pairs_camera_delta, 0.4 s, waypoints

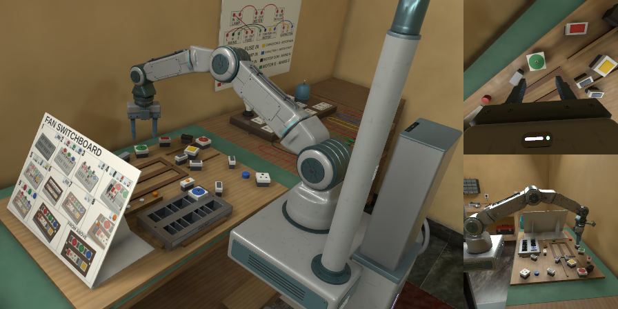R -316 -72 1390, -10 87 48, 95 -6 30, 61. Base. Camera 1578, 10 -87 -48

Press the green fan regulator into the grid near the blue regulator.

position x=-20 y=+11 z=+31 rotation rx=+0.9 ry=-4.5 rz=-2.3 | base forward=+0 left=+0 turn_left=+0.0
